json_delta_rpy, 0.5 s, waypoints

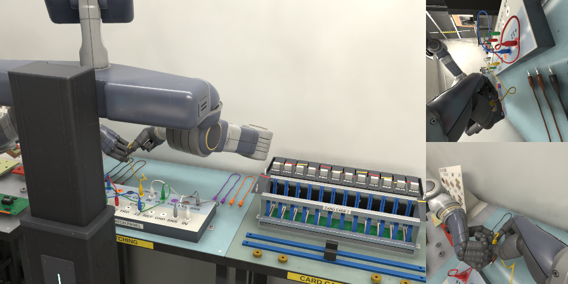R 481 175 128, -42 65 -64, 89 43 -16, 0, tips 14 37 124, 16 56 125, 7 45 63, -10 43 56, -22 41 51. L 472 181 99, 48 -62 -62, 79 62 0, 6, tips 18 -32 107, 18 -62 108, 7 -44 72, -10 -40 64, -21 -38 58. Base. Camera -829 -551 787, 88 28 -39, 31 -95 1

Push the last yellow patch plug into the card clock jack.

{"right": {"thumb": {"thumb_x": 5.2, "thumb_y": 29.6, "thumb_z": -13.0}, "index": {"index_x": 6.0, "index_y": -29.1, "index_z": -15.1}, "middle": {"middle_x": 0.0, "middle_y": 0.0, "middle_z": -0.1}, "ring": {"ring_x": -0.2, "ring_y": 0.2, "ring_z": -0.2}, "little": {"little_x": 0.7, "little_y": 0.2, "little_z": 0.7}}, "left": {"position": {"x": -21.9, "y": 27.8, "z": 36.1}, "thumb": {"thumb_x": 0.0, "thumb_y": -0.1, "thumb_z": 0.0}, "index": {"index_x": 0.3, "index_y": 0.0, "index_z": 0.7}, "middle": {"middle_x": 0.0, "middle_y": -0.1, "middle_z": 1.1}, "ring": {"ring_x": 0.0, "ring_y": 0.0, "ring_z": 2.0}, "little": {"little_x": 0.0, "little_y": 0.0, "little_z": 1.0}}}
